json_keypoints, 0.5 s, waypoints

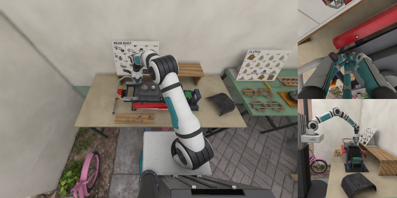R 670 298 196, 3 5 -100, -99 -15 -4, 10, tips 0 -14 147, 13 -4 147, 7 10 148, -8 11 147, -13 -4 147. Base. Head 0 57. Camera 13 189 906, 54 0 -84, 0 -100 0
{"arm": {"points": [666.6, 291.4, 315.7, 685.4, 299.9, 196.5, 655.4, 295.3, 195.3], "thumb": [0.0, -13.6, 147.3], "index": [12.7, -4.0, 147.5], "middle": [7.5, 10.4, 147.7], "ring": [-7.7, 10.6, 147.5], "little": [-12.5, -4.1, 147.3]}, "base": [0.0, 0.0, 0.000], "head": [0.001, 0.996]}

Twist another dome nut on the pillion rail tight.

{"arm": {"points": [666.8, 291.3, 315.7, 680.7, 296.8, 196.2, 660.8, 298.2, 195.6], "thumb": [0.0, -0.9, 140.1], "index": [-2.3, -0.2, 137.8], "middle": [-1.6, -2.8, 137.0], "ring": [2.6, -2.9, 137.1], "little": [1.6, 0.5, 137.5]}, "base": [-0.4, 0.1, 0.000]}
